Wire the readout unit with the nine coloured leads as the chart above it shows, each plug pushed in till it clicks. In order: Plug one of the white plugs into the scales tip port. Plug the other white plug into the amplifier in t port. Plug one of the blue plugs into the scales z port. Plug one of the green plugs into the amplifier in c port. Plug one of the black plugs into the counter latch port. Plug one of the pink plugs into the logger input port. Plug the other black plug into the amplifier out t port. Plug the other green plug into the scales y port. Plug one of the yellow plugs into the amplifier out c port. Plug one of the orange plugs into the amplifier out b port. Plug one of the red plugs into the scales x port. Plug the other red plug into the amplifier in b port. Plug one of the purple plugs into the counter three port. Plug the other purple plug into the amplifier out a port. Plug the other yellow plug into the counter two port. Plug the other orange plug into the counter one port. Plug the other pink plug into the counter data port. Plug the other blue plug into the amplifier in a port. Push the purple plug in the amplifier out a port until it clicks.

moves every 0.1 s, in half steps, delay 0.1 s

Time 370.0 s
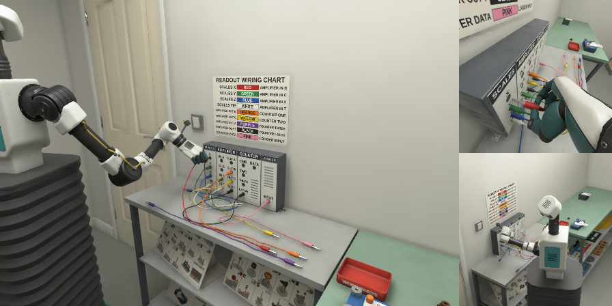C515 R464603573528588538580500440003t518534606i518558608m507545563r490543556l478542551e397588502

R500496506498504500500
R505498510498506500500
R505500512
R505498512500502500500
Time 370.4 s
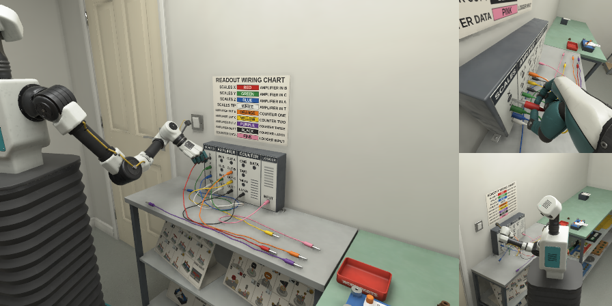C515 R465603574529589536578500438003t518534607i519558608m507545563r490543556l478542551e397588504

R505496508
R505496508
R502496504
hold
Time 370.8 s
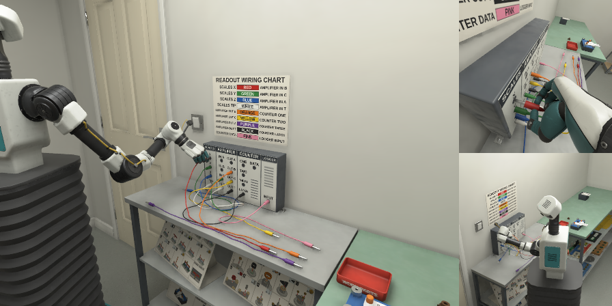C515 R466604576529589536578500437003t518534607i519558608m507545564r490543556l478542551e396587507

hold
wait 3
R498494496
hold
hold
